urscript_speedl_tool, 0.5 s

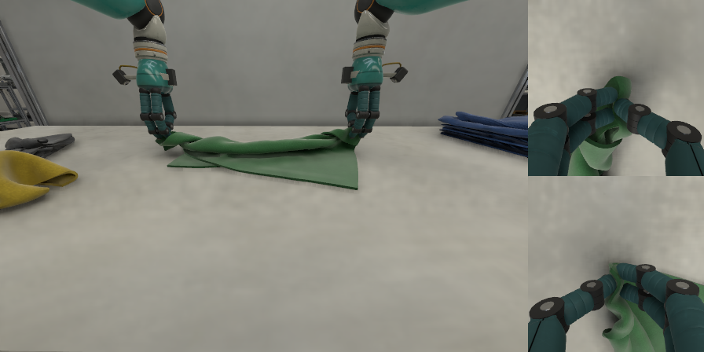R 214 91 444, 1 100 -8, 0 -8 -100, 0, tips 0 -7 142, 12 8 145, -12 10 145. L -233 96 446, 0 100 -8, 1 8 100, 0, tips 0 7 143, 12 -7 145, -12 -8 145. Base. Head 0 25. Camera 945, 0 42 91, 100 0 0

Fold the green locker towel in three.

speedl(in_tool([-0.001, -0.003, 0.002, 0.00, 0.00, 0.00]), a=5) # right
rq_move(255) # right
set_thumb([0.000, 0.000, 0.000]) # right
set_index([0.000, 0.000, 0.000]) # right
set_middle([0.000, 0.000, 0.000]) # right
speedl(in_tool([0.000, 0.003, 0.002, 0.00, 0.00, 0.00]), a=5) # left
rq_move(255) # left
set_thumb([0.000, 0.000, 0.000]) # left
set_index([0.000, 0.000, 0.000]) # left
set_middle([0.000, 0.000, 0.000]) # left
set_base([0.000, 0.000, 0.000])
set_head([0.00, 0.00])
